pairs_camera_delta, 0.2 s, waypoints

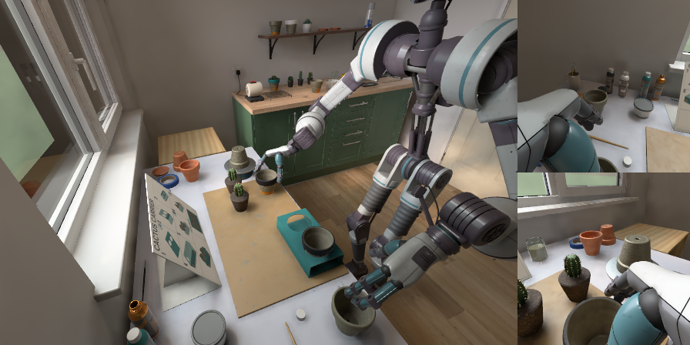R 45 10 1180, -31 94 15, -75 -33 57, 119, tips 22 -13 152, 30 130 153, 6 130 155. L 258 243 582, -40 51 76, 62 -46 64, 119, tips 21 14 152, 30 -129 154, 6 -131 154. Base. Camera 760, -5 -84 -55

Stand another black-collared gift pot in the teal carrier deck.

R: position x=-2 y=+5 z=+0 rotation rx=-0.1 ry=+0.0 rz=+0.1 thumb thumb_x=+0 thumb_y=+0 thumb_z=+0 index index_x=+0 index_y=+0 index_z=+0 middle middle_x=+0 middle_y=+0 middle_z=+0 | L: position x=+0 y=+0 z=+0 thumb thumb_x=+0 thumb_y=+0 thumb_z=+0 index index_x=+0 index_y=+0 index_z=+0 middle middle_x=+0 middle_y=+0 middle_z=+0 | base forward=+0 left=+0 turn_left=+0.0
